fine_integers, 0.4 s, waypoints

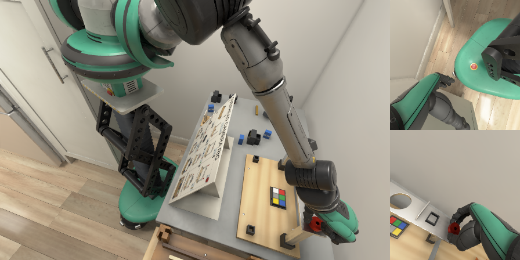R 1 -750 1017, 0 0 -100, 36 -93 0, 21, tips 15 29 124, 24 63 125, 6 67 125, -10 40 60, -21 40 54. L 71 270 516, -64 5 -76, -74 23 64, 96, tips 15 12 123, 21 -106 124, 4 -106 125, -13 -107 122, -28 -104 102. Base. Camera -311 -604 1484, 54 44 -72, 65 -76 3
135,-75031,101721,30834,5794,31,2121,1535,2889,12402,2410,6349,12459,635,6672,12534,-955,4016,6039,-2074,4032,5449,7069,27021,51625,15672,-20153,-6318,9600,1507,1206,12306,2110,-10570,12422,397,-10624,12529,-1254,-10688,12156,-2816,-10441,10220,0,0,0

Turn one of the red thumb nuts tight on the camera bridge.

55,-75018,101880,30402,-7618,113,624,1739,4665,11908,2270,5682,12272,602,5580,12135,-955,4116,5739,-2080,4042,5187,6980,27030,51624,15613,-20102,-6373,9600,1503,1197,12309,2112,-10565,12424,394,-10618,12530,-1257,-10691,12154,-2816,-10437,10222,-5,3,7
